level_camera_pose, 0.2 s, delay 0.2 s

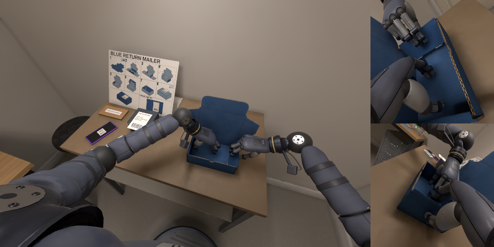R 220 565 314, -33 94 9, -90 -34 26, 16, tips 16 34 123, 24 66 125, 7 66 125, -10 41 62, -22 40 57. L 93 597 362, 1 100 1, -99 1 11, 58, tips 16 -9 124, 24 -82 125, 7 -83 125, -10 -41 64, -22 -39 58. Base. Head 17 49. Camera 614, 0 75 66, 100 0 0
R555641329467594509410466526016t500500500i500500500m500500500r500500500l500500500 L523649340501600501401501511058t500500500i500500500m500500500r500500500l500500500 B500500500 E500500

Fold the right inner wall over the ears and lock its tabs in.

R556643329467594509410466526000t501510498i499491498m499493498r500500499l501501499 L523654340500600500401500511055t500497500r500500499
